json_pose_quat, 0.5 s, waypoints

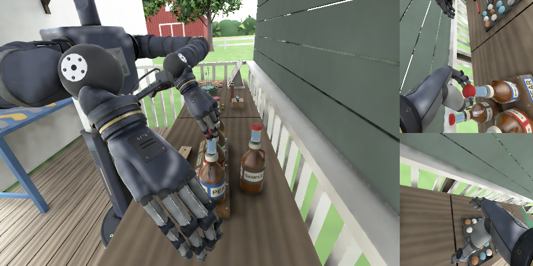R 631 -441 347, 0 0 -100, 95 -30 0, 96, tips 15 -26 115, 21 120 115, 4 120 116, -13 121 113, -28 116 93. L 569 -135 312, 29 25 -93, -66 75 0, 30, tips 15 -24 124, 24 -69 125, 6 -70 125, -10 -43 56, -22 -41 51. Base. Camera 753 -597 583, -37 80 -48, 92 39 -6
{"right": {"position": [0.631, -0.441, 0.347], "rotation": [0.001, -0.807, -0.591, -0.002], "gripper": 0.096, "thumb": [0.015, -0.026, 0.115], "index": [0.021, 0.120, 0.115], "middle": [0.004, 0.120, 0.116], "ring": [-0.013, 0.121, 0.113], "little": [-0.028, 0.116, 0.093]}, "left": {"position": [0.569, -0.135, 0.312], "rotation": [0.181, -0.346, 0.918, 0.066], "gripper": 0.030, "thumb": [0.015, -0.024, 0.124], "index": [0.024, -0.069, 0.125], "middle": [0.006, -0.070, 0.125], "ring": [-0.010, -0.043, 0.056], "little": [-0.022, -0.041, 0.051]}, "base": [0.000, 0.000, 0.000]}

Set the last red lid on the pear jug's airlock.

{"right": {"position": [0.631, -0.440, 0.347], "little": [-0.028, 0.117, 0.093]}, "left": {"position": [0.574, -0.131, 0.309], "rotation": [0.048, -0.352, 0.935, 0.019], "gripper": 0.015, "thumb": [0.017, -0.048, 0.118], "index": [0.023, -0.057, 0.122], "middle": [0.006, -0.059, 0.122], "little": [-0.021, -0.041, 0.051]}}
